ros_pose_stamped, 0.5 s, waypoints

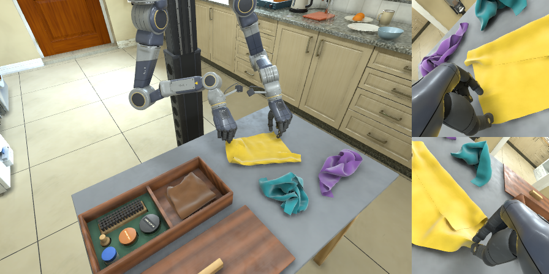R 416 -92 53, 5 -1 -100, 98 -18 5, 0, tips 14 34 124, 17 47 124, 7 45 63, -10 43 56, -22 42 51. L 461 119 31, 0 -1 -100, -99 14 0, 22, tips 15 -21 124, 15 -72 126, 7 -44 74, -9 -40 66, -21 -39 59. Base. Camera 954 -519 654, -65 39 -65, 53 85 -3
right_pose: {position: {x: 0.4157, y: -0.0915, z: 0.0526}, orientation: {x: 0.766, y: 0.642, z: 0.018, w: 0.019}}
right_gripper: {position: 0.0000}
right_thumb: {thumb_x: 0.0138, thumb_y: 0.0341, thumb_z: 0.1243}
right_index: {index_x: 0.0174, index_y: 0.0468, index_z: 0.1242}
right_middle: {middle_x: 0.0066, middle_y: 0.0451, middle_z: 0.0625}
right_ring: {ring_x: -0.0101, ring_y: 0.0432, ring_z: 0.0557}
right_little: {little_x: -0.0217, little_y: 0.0417, little_z: 0.0511}
left_pose: {position: {x: 0.4605, y: 0.1188, z: 0.0306}, orientation: {x: 0.654, y: -0.756, z: 0.004, w: 0.001}}
left_gripper: {position: 0.0216}
left_thumb: {thumb_x: 0.0152, thumb_y: -0.0215, thumb_z: 0.1244}
left_index: {index_x: 0.0155, index_y: -0.0721, index_z: 0.1256}
left_middle: {middle_x: 0.0066, middle_y: -0.0440, middle_z: 0.0745}
left_ring: {ring_x: -0.0095, ring_y: -0.0399, ring_z: 0.0659}
left_little: {little_x: -0.0215, little_y: -0.0393, little_z: 0.0593}
base: {forward: 0.0000, left: 0.0000, turn_left: 0.000}

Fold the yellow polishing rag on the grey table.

right_pose: {position: {x: 0.4159, y: -0.0915, z: 0.0525}, orientation: {x: 0.766, y: 0.642, z: 0.018, w: 0.019}}
right_thumb: {thumb_x: 0.0166, thumb_y: 0.0518, thumb_z: 0.1184}
right_index: {index_x: 0.0204, index_y: 0.0303, index_z: 0.1161}
right_middle: {middle_x: 0.0066, middle_y: 0.0446, middle_z: 0.0629}
right_ring: {ring_x: -0.0100, ring_y: 0.0428, ring_z: 0.0557}
right_little: {little_x: -0.0213, little_y: 0.0415, little_z: 0.0513}
left_pose: {position: {x: 0.4667, y: 0.1196, z: 0.0125}, orientation: {x: 0.654, y: -0.756, z: -0.007, w: 0.006}}
left_gripper: {position: 0.0217}
left_thumb: {thumb_x: 0.0153, thumb_y: -0.0218, thumb_z: 0.1242}
left_index: {index_x: 0.0153, index_y: -0.0718, index_z: 0.1254}
left_middle: {middle_x: 0.0066, middle_y: -0.0440, middle_z: 0.0740}
left_ring: {ring_x: -0.0095, ring_y: -0.0398, ring_z: 0.0659}
left_little: {little_x: -0.0213, little_y: -0.0394, little_z: 0.0594}
base: {forward: 0.0001, left: 0.0002, turn_left: 0.000}
